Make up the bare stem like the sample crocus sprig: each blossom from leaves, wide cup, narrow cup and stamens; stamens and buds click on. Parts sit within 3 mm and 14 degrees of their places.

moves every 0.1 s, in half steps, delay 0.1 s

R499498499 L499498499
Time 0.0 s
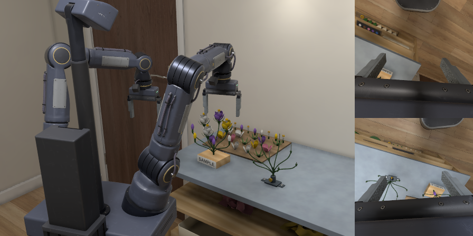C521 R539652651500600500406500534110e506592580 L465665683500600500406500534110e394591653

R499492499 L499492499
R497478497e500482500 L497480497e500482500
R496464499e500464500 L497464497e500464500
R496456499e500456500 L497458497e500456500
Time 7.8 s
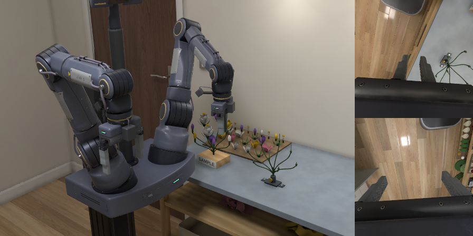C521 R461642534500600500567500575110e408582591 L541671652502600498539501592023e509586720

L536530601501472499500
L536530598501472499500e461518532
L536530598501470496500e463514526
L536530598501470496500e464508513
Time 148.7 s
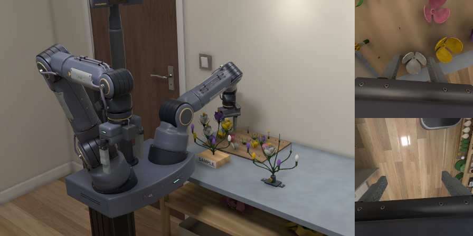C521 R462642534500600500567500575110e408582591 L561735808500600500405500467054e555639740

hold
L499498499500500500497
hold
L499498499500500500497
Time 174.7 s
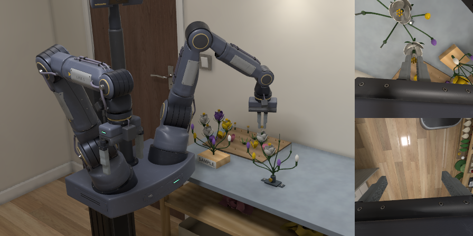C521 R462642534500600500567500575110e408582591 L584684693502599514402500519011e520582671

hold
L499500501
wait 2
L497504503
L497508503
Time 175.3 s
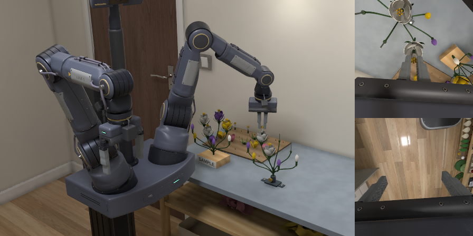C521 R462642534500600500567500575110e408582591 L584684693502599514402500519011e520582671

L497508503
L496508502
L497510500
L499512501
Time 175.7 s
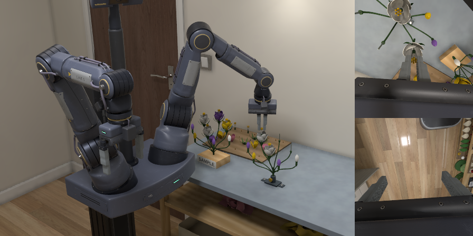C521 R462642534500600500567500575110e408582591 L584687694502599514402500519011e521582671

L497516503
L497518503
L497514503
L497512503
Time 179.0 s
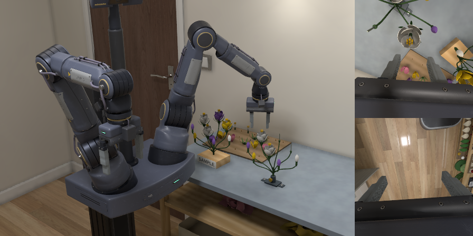C521 R461642534500600500567500575110e408582591 L583689706503599513402500519053e523582676

L491542604
L492540600500504500500
L493540595497510500500e549526538
L491540594494516500500e552530544
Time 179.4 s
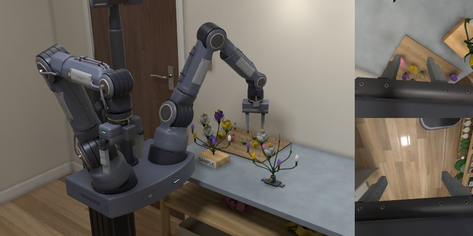C521 R462642534500600500567500575110e408582591 L582698727502599512402499522053e532586686

L490542596494520500500
L489544600493522502500
L489546600493522502500
L488548601495522503500
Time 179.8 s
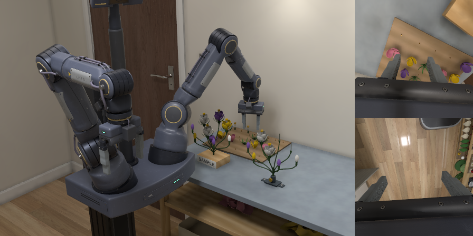C521 R462642534500600500567500575110e408582591 L581708748502600507407500537053e544594697

L489548597495520503500
L490548593495520503500
L489548584496522502500
L490546569496520502500
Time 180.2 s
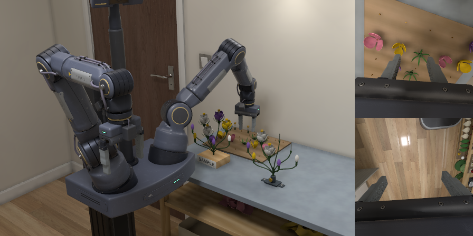C521 R462642534500600500567500575110e408582591 L579719769500600502414499551053e554607712

L492540539
L495530514
L499514501500500500500
hold
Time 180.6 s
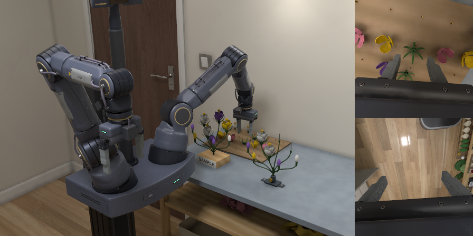C521 R462642534500600500567500575110e408582591 L578727776500600500418500557053e557617721

hold
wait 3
L497496497
hold
hold
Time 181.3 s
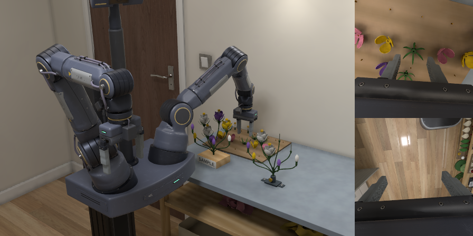C521 R462642534500600500567500575110e408582591 L578727776499600500418500557053e557617721

L499502499
L499518499
L497536500
L497540500
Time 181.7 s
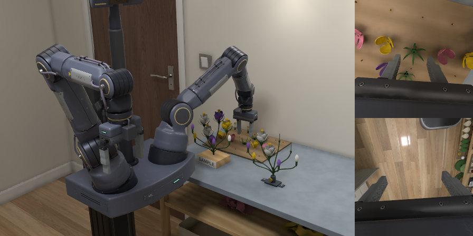C521 R462642534500600500567500575110e408582591 L578729776500600500418500557053e558618721

L500536500
L500526500
L497516500
L497508500
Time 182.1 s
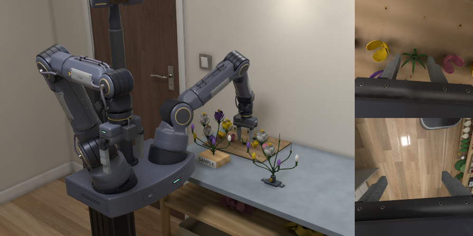C521 R462642534500600500567500575110e408582591 L578737776499600500418500557053e560624723

hold
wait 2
L499498499500500500497
L499498499500500500496
hold
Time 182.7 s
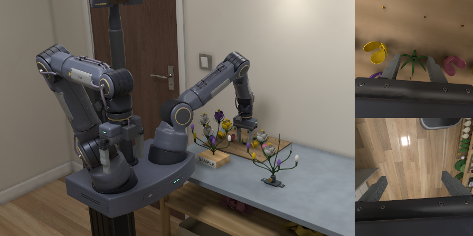C521 R462642534500600500567500575110e408582591 L578738776499600500418500557053e560624724

L497498500
L497498500500500500497
hold
L499498499501500499497
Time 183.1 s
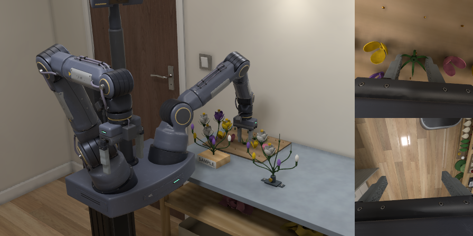C521 R462642534500600500567500575110e408582591 L578738776499600500418500557046e560624724

hold
L499498499499500499497
hold
L499498501500500500500
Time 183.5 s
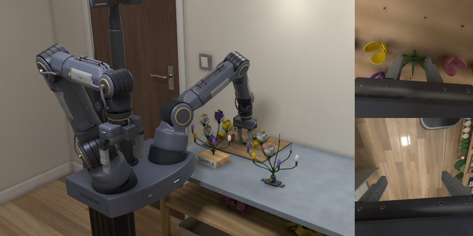C521 R462642534500600500567500575110e408582591 L578738776500600500418500557041e560624724

hold
L499492499
L497478500500500500497
L497456497500498500496
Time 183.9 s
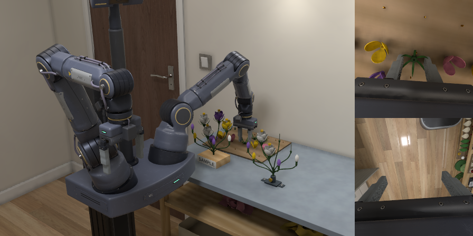C521 R462642534500600500567500575110e408582591 L578737776500600500418500557040e560624724

L499432492500494500508
L503414481500492500500
L508408467500492500508
L513412452500490500500e477442448
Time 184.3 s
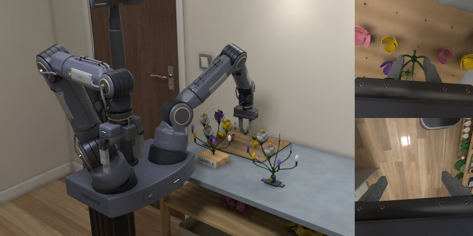C521 R462642534500600500567500575110e408582591 L579722773500600500415500553038e556614719

L516418440499490501500
L520426429499492501500
L522434424500492500500
L524442419500492500500
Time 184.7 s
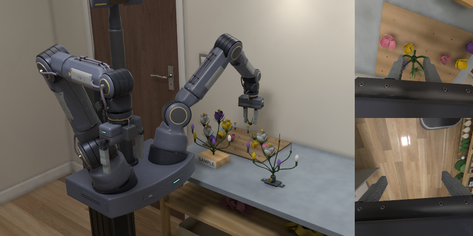C521 R462642534500600500567500575110e408582591 L583704759500600500412500547037e550601707

L525448415500492500500
L524452409500490500500
L524460409499490501500
L528462405497490500500
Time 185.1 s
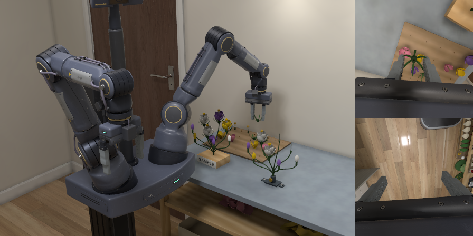C521 R462642534500600500567500575110e408582591 L589693740500600500409500541037e541592698

L528466408500492500508
L528470405500492500500
L528474402500490500500
L528476402499490499500
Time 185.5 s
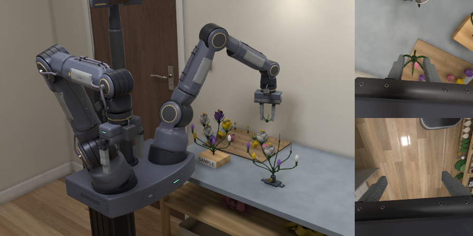C521 R462642534500600500567500575110e408582591 L595687719500600500406499535037e535588693

L527480403499492499500
L528482402500492500500
L528486402500490500500e513506452
L528490402499490501500
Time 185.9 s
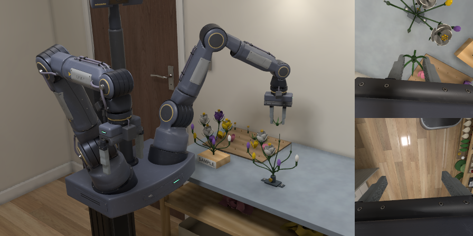C521 R462642534500600500567500575110e408582591 L602682697500600500404500528036e534587686

L528492402499492499500
L526500411499492499500
L524512422499492499500
L517522445500494500500
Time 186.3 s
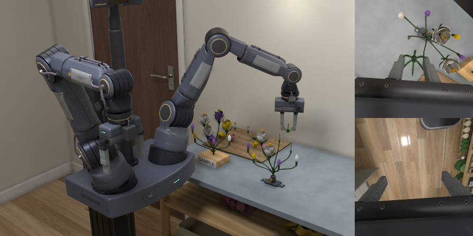C521 R461642534500600500567500575110e408582591 L608682676500600500402500521036e537589675

L506528476500496500500
L500522497
hold
hold
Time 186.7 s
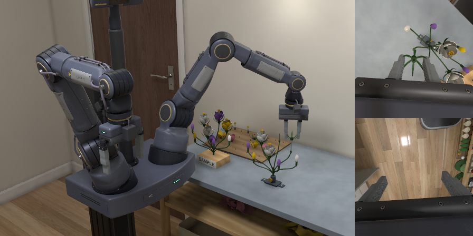C521 R462642534500600500567500575110e407582591 L610687671500600500402500519036e541592670

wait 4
L497500503
hold
hold
hold
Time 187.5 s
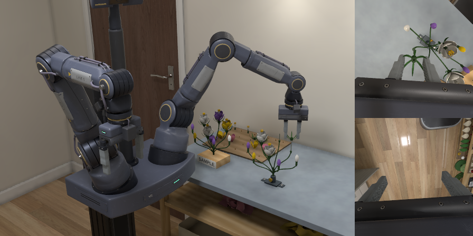C521 R462642534500600500567500575110e408582591 L610687671500600500402500519036e541592670

L499500501
L499506501
L497510500
L499510499
L499510499
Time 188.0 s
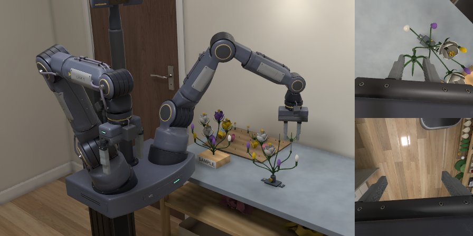C521 R462642534500600500567500575110e408582591 L610689671500600500402500519036e541592670

L499510501
L499510501
L499510501
L499508501
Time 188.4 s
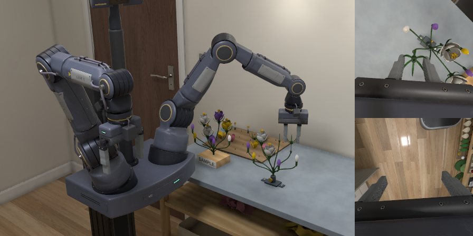C521 R462642534500600500567500575110e408582591 L610692671500600500402500519036e542593669

L499508501
L497510503
L497510503
L497510500
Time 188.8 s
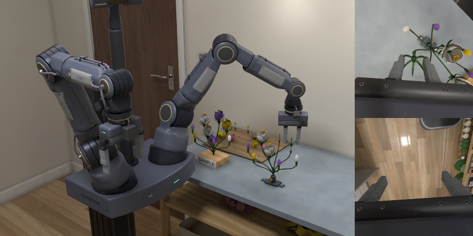C521 R462642534500600500567500575110e408582591 L610694671500600500402500519036e543594669

L497510500
L499510501
L499510501
L499510501
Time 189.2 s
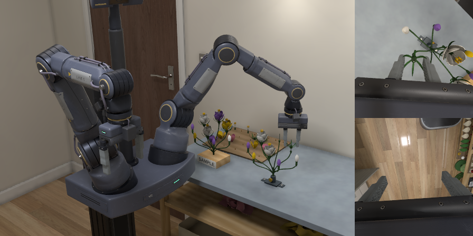C521 R462642534500600500567500575110e408582591 L610696671500600500402500519036e544595668

L499510501
L499510501
L497506500
hold
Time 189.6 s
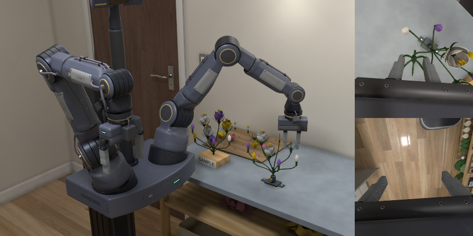C521 R462642534500600500567500575110e407582591 L610699671500600500402500519036e545596668

hold
L499498501500500500518
hold
hold
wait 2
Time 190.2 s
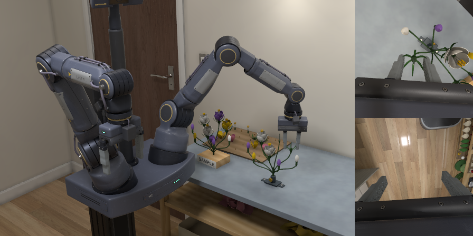C521 R462642534500600500567500575110e407582591 L610699671500600500402500519044e546596668

hold
hold
L499482501
L499458501
L491436516500504500500
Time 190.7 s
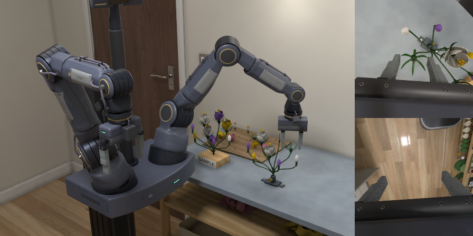C521 R462642534500600500567500575110e408582591 L610698671500600500402500519054e545595668

L478426540500508500500
L467438567500510500500
L458464586500510500500
L455490593500510500500
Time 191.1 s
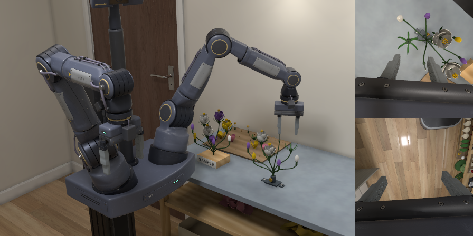C521 R461642534500600500567500575110e407582591 L606684679500600500403500524054e537589676

L452504599500510500500
L453512598500512500500
L455516596500512500500
L453520595500510500500
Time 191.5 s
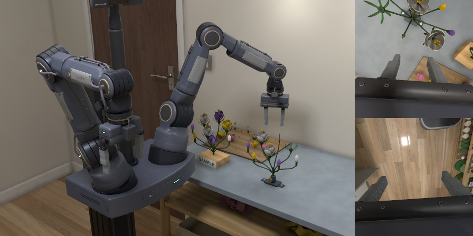C521 R462642534500600500567500575110e408582591 L596684700500600500405500532054e530585689

L453522595500510500500
L453526598501510501500
L453530598501510501500
L455532593500510500500
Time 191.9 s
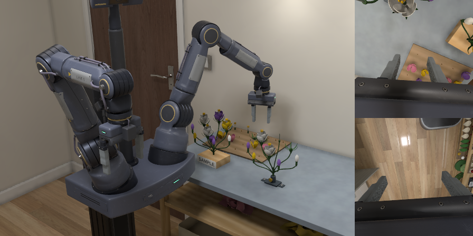C521 R461642534500600500567500575110e408582591 L586689721500600500408500539054e528585696

L454530591500510500500
L455534593500510500500
L456534592500512500500
L456536592501512499500
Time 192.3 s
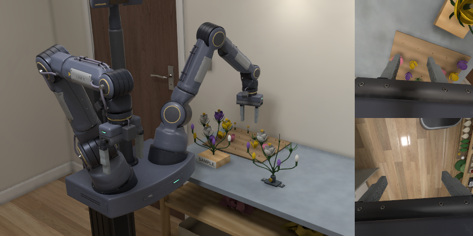C521 R461642534500600500567500575110e408582591 L576696742500600499411500546054e534588700

L456538592501510499500
L456538592501510501500
L455540593501510501500
L457540588500510500500
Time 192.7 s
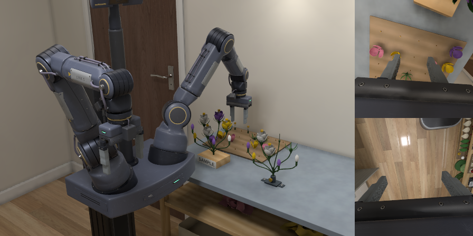C521 R462642534500600500567500575110e408582591 L567705762500600500415500553054e543596708

L454542591501512499500
L456544589501512499500
L456546589500510500500
L459546579500510500500
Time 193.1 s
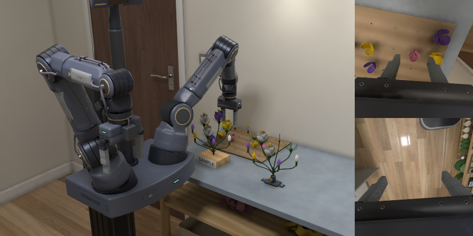C521 R462642534500600500567500575110e408582591 L558715782500600500420500560054e548608721

L466544569501510499500
L476538548501508499500
L487532521
L497520503
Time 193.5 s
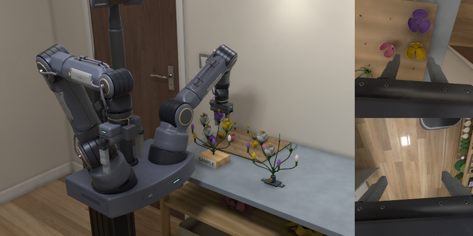C521 R462642534500600500567500575110e408582591 L551725797500600499425501566054e549619734

hold
hold
hold
L497498500
L497504500
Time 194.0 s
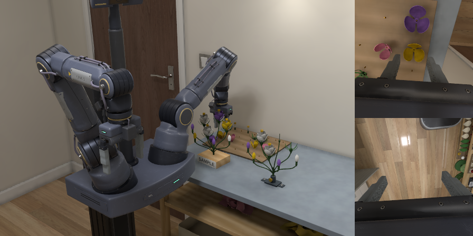C521 R462642534500600500567500575110e408582591 L550727797500600500425500566054e549621736

L499522499
L499536499
L499534499e510524506
L497522500
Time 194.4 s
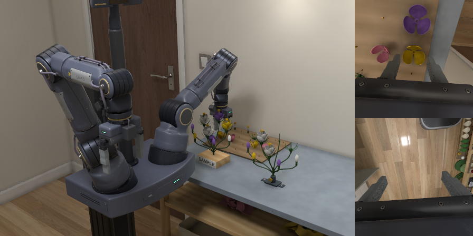C521 R462642534500600500567500575110e408582591 L550732797500600499425500566054e550624737

L499510499
hold
hold
hold
hold
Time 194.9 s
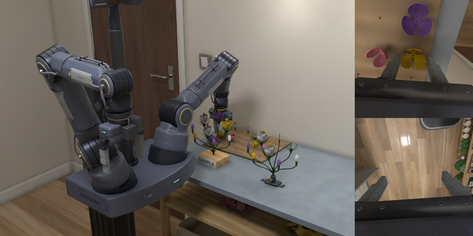C521 R462642534500600500567500575110e408582591 L550735797500600500425500566054e551626738

L500498497
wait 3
L499498499500500500497
L499498499500500500496
hold
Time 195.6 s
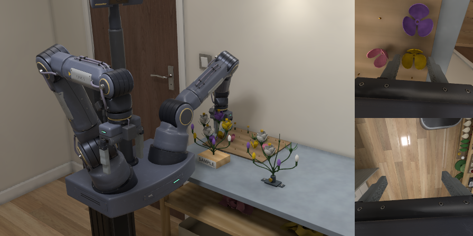C521 R462642534500600500567500575110e408582591 L550735797500600500425500566053e551626737

L497498500500500500497
hold
L499498499500500500497
hold
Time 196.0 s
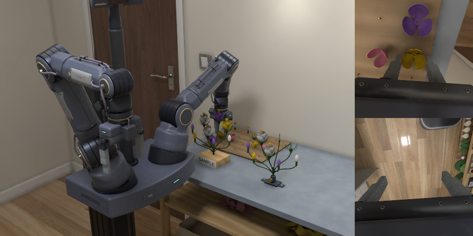C521 R462642534500600500567500575110e408582591 L550735797500600500425500566046e551626737

hold
L499494499500500500497
L499482499
L501468493
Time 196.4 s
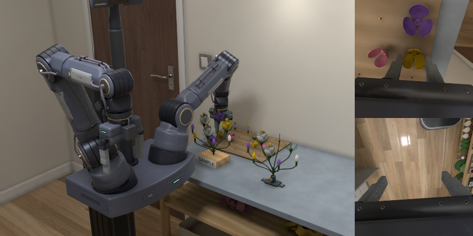C521 R462642534500600500567500575110e408582591 L550734797500600499425500566043e551626737

L512452471500500500497
L524440449
L531438429
L538440418500500500497
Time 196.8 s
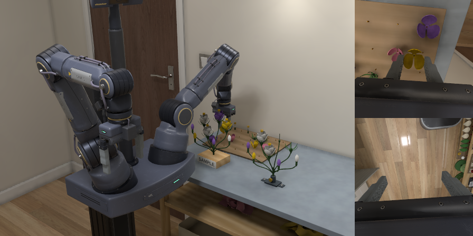C521 R462642534500600500567500575110e408582591 L554723789500600500425500566040e550617730

L540442413
L540444410
L541446411
L543450410500500500497
